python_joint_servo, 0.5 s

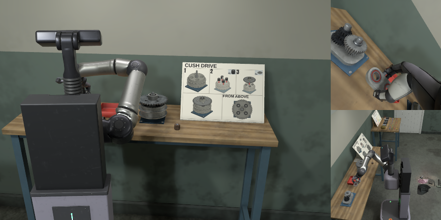R joints 133 19 78 107 -87 -86 97, 440 52 931, -1 0 -100, 98 -21 -1, 37, tips 12 13 105, 20 62 106, 5 62 105, -8 35 48. Torso joints 575. Base. Camera -1062 -284 1515, 92 -4 -39, -4 -100 1
arm.servo_j([2.314, 0.332, 1.358, 1.870, -1.521, -1.500, 1.687])
arm.gripper.move(0.037)
arm.move_thumb(0.012, 0.013, 0.105)
arm.move_index(0.020, 0.062, 0.106)
arm.move_middle(0.005, 0.062, 0.105)
arm.move_ring(-0.008, 0.035, 0.048)
torso.move(0.575)
base.move(0.000, 0.000, 0.000)

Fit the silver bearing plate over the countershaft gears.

arm.servo_j([2.215, -0.123, 1.383, 1.182, -1.522, -1.480, 1.414])
arm.gripper.move(0.022)
arm.move_thumb(0.015, 0.036, 0.100)
arm.move_index(0.019, 0.050, 0.103)
arm.move_middle(0.005, 0.052, 0.102)
arm.move_ring(-0.008, 0.035, 0.047)
base.move(0.000, 0.000, 0.001)
